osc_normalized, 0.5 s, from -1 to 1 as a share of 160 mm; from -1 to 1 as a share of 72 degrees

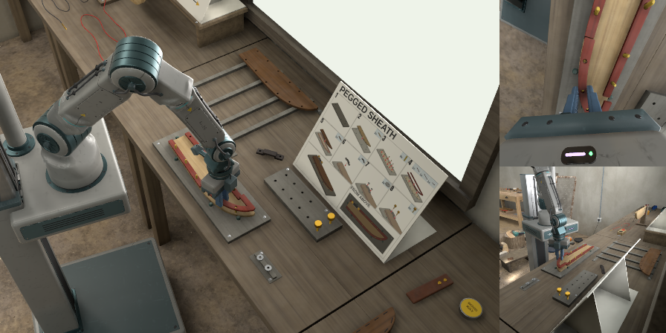R 418 -169 850, 0 0 -100, 85 53 0, 16. Base. Camera 128 -1191 2190, 23 62 -75, 94 -35 -1

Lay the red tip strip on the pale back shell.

[-0.002, 0.001, -0.075, 0.000, 0.000, 0.000, 0.99, 0.000, 0.000, 0.000]
